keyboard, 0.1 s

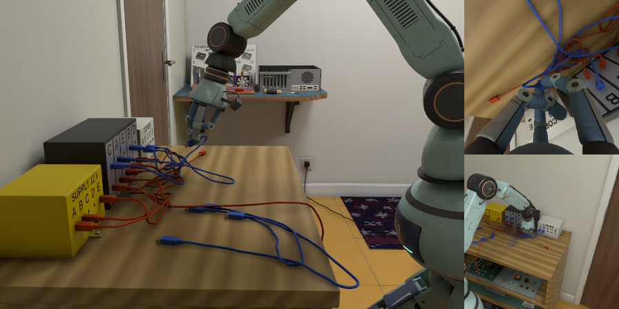R -90 255 1087, -31 94 -10, -90 -33 -28, 16, tips 0 28 101, 10 1 143, -10 1 143. Base. Camera 1160, 0 26 96, 100 1 0

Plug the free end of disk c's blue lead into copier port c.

> a2 w3 e2 x3
